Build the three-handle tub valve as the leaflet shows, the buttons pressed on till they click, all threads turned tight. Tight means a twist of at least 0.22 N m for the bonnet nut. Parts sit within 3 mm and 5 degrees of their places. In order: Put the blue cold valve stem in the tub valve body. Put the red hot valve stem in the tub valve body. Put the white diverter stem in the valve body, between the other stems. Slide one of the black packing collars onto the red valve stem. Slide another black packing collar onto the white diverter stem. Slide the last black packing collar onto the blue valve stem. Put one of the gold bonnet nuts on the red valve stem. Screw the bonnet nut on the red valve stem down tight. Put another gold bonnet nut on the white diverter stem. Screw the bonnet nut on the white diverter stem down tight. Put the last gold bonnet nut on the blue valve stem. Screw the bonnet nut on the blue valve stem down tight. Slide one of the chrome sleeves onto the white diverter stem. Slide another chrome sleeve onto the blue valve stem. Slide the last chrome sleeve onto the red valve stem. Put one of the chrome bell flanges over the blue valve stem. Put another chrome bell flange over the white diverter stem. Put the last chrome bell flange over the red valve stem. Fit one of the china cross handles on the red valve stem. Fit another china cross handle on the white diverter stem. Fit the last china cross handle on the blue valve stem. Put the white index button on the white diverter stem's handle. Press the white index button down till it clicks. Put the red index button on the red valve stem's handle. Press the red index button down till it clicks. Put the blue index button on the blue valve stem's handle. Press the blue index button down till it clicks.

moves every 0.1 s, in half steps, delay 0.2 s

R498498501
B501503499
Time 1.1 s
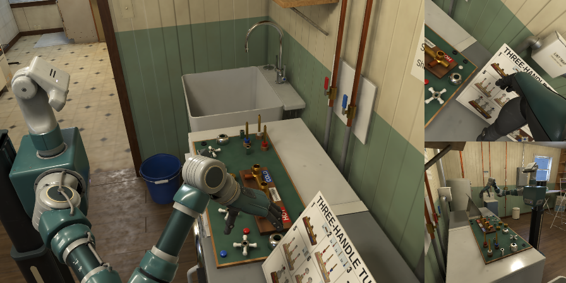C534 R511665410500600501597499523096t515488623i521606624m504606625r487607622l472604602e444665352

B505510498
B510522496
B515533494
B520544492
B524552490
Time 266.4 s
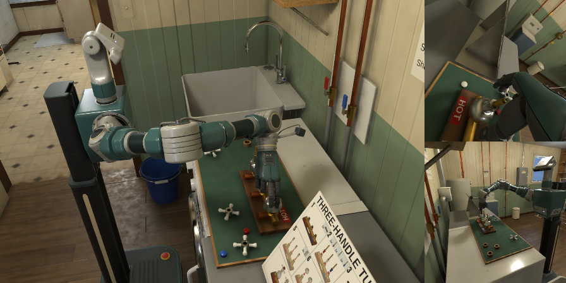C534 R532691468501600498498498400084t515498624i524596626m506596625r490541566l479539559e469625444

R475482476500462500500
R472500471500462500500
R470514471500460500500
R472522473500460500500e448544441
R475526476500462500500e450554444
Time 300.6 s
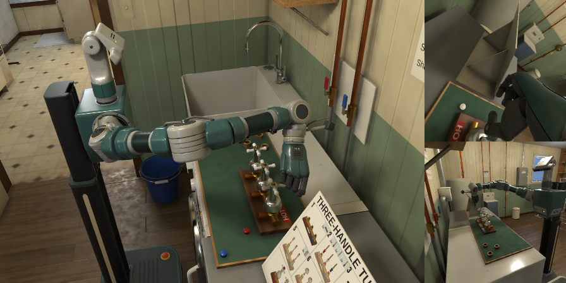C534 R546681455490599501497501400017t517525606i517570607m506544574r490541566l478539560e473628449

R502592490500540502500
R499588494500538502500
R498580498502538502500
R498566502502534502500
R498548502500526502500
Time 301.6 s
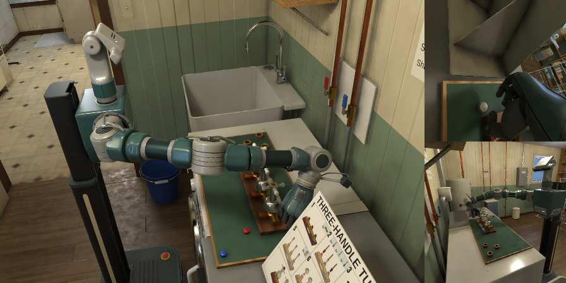C534 R548713452488599508450501414017t517525606i517570607m506544574r490541566l478539560e484650462

hold
R495502503
R495516503
R493532503498500500500
R495542503
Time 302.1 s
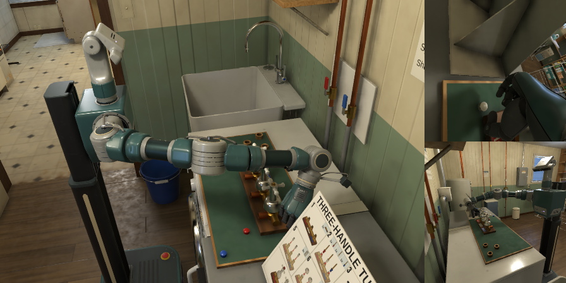C534 R548713452488599508450501414017t517525606i517570607m506544574r490541566l478539560e484650462

R496540501
R496532501
R496522501
hold
hold
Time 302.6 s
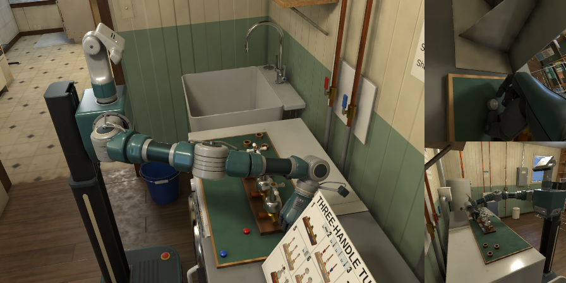C534 R548722452488599507450500414017t517525606i517570607m506544574r490541566l478539560e485654463

hold
Rt500505500i500495500
hold
Rt501504500
Rt501502500i501495500
Ri501495500
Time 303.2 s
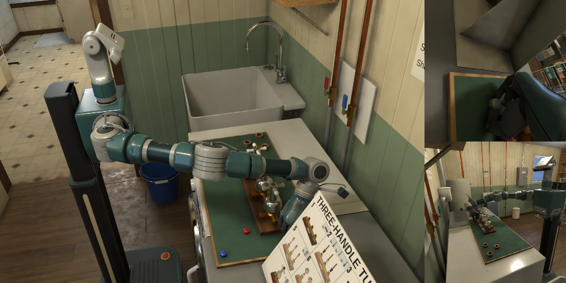C534 R548723452488599507450500414011t517528606i517566608m506544574r490541566l478539560e485655463

Rt500502500i501495500
Rt500499500i500499500
Rt500501499i500498499m500500499r500500499l501501499
Rt500503498i500497498m500500497r500500497l501500497
hold
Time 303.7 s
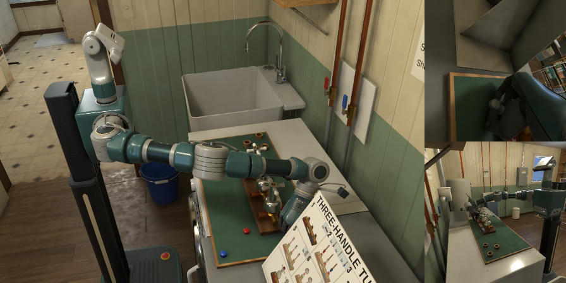C534 R548723452488599507450500414009t518529607i518562608m506544574r490541566l478539560e485655463

R496496501t500504499i500496499m500500497r500500497l501500497
R496488501m500500497r500500497l501500497
R496480501i501495498m500500497
R496472501m500500497r499500497l500500498
R496464501
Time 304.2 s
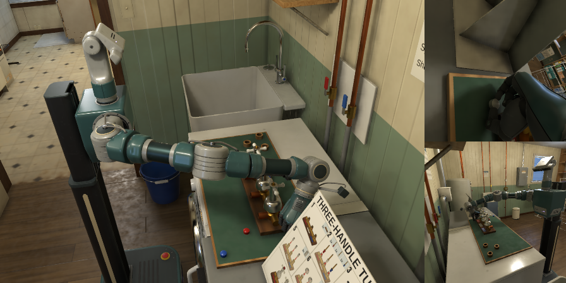C534 R548722452488599507450500414007t518531606i518561608m506544570r491540561l480539555e485655463

R498454502m500500497r500501498l500501499
R497438504e501466506
R495422503
R495402503m500501499r499501499l500501499
R496390501
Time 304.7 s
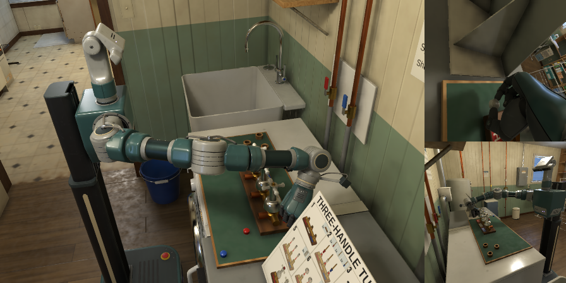C534 R548711452488599507450500414006t518531607i518561608m506544566r491541559l479540553e484649462

R492392515500496500500
R480410537500486500500
R471434558500476502500e477442488
R463452571500466502500
R460464579500462500500
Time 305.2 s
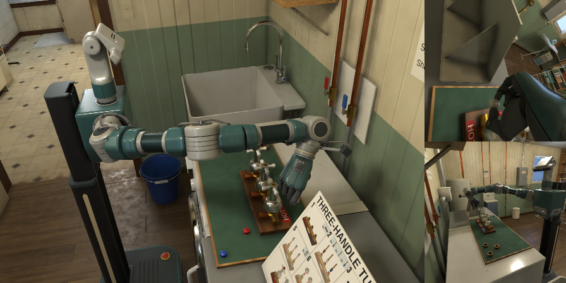C534 R546687457488599506455500411007t518531607i518561608m506545565r490542558l478541553e482636460

R459472583500460500500
R459476585502460500500
R458482587502460502500e489464508
R459488585500460502500e488460514
R461494581500458500500e492468515
